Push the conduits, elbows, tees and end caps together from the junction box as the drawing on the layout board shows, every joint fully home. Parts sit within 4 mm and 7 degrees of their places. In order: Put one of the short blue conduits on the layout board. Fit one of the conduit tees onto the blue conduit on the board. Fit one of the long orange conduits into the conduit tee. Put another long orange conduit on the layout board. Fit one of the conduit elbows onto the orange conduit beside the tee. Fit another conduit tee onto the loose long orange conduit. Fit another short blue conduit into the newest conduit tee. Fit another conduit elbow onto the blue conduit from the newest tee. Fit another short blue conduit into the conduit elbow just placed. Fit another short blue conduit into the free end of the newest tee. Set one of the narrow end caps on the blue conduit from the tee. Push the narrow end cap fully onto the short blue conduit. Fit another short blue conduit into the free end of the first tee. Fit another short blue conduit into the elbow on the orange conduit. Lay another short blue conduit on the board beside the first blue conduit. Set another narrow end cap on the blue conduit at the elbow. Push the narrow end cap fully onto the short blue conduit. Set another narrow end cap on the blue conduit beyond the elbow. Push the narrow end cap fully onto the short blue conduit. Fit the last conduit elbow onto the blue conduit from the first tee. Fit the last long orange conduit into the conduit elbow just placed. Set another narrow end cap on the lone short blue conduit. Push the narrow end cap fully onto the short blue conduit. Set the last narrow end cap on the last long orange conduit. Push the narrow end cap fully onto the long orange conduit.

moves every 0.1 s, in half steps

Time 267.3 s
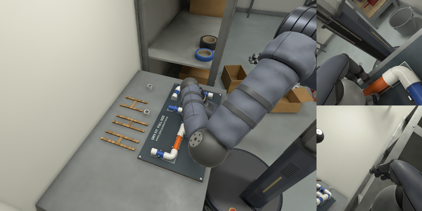C547 R619637437414550511450413507096t515488623i521606624m504606625r487607622l472604602e739598414 L555668378504600508408500539006t516469624i515440626m507455563r490457556l478458551e531602311

hold
hold
hold
L498500494
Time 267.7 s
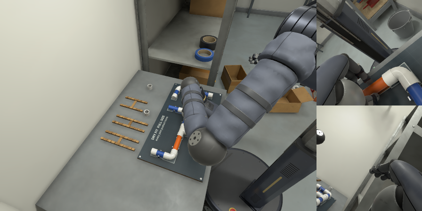C547 R619637436414550511450413507096t515488623i521606624m504606625r487607622l472604602e739598414 L555668377502600506408500539006t516469624i515440626m507455563r490457556l478458551e531603312

L495500486498500500500
L493502482496500502500
L493502482
L495500490t500484495
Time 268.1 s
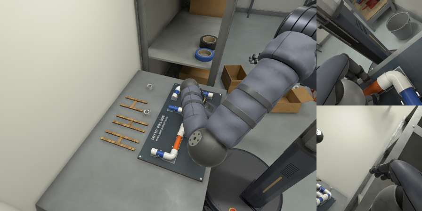C547 R619637437414550511450413507096t515488623i521606624m504606625r487607622l472604602e739598414 L554669374502600504408500539006t516469624i515440626m507455563r490457556l478458551e531601310

hold
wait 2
Lt501488496i502514495
Lt501496499i501505499
L500500498t500501500i500499500
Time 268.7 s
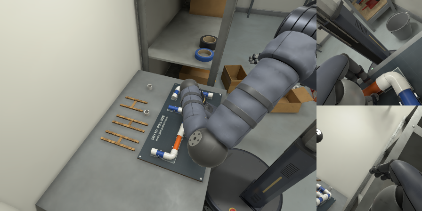C547 R619637437414550511450413507096t515488623i521606624m504606625r487607622l472604602e739598414 L554669374502600504408500539008t515469624i515439626m507455563r490457556l478458551e531600310

Lt500502500i500498500
Lt500503500i500497500
Lt500504500i499496500
L500500500t500504500i499494499m500502503r500500503l500502504
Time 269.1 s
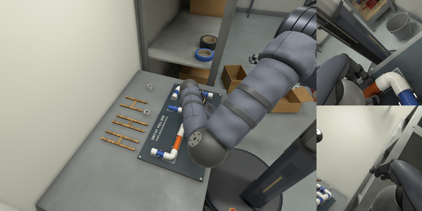C547 R619637437414550511450413507096t515488623i521606624m504606625r487607622l472604602e739598414 L554669373502600504408500539014t514473624i515434626m507455563r490457556l478458551e531600310

Lt501501500i500496499m500501504r500501504l500501503
Lm500501508r500502507l501502505
Li501500500r499501504
Li500501500m500500503r499499503l500500502
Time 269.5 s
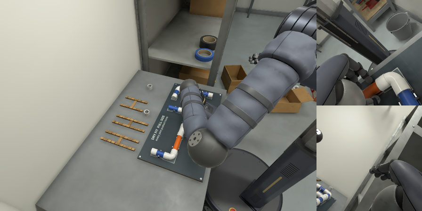C547 R619637437414550511450413507096t515488623i521606624m504606625r487607622l472604602e739598414 L554669373502600504408500539015t515474624i515431625m507457571r490459563l479461556e531600310

Lm499500502r500500502l500500502
Lm499500502r500500502
Ll500500502
Lm500499502r500501501
L500498500t500501500r500501501l500500501
L500486500e502502498
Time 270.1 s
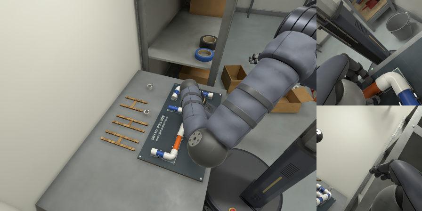C547 R619637437414550511450413507096t515488623i521606624m504606625r487607622l472604602e739598414 L554668374502600504408500539015t515474624i515432625m506456574r490460565l478461559e531600310

L498468502498498500500t500505500i500495500
L487446517494486502500t500506500l501500501
L470432536490470503500
L455446553486452503500
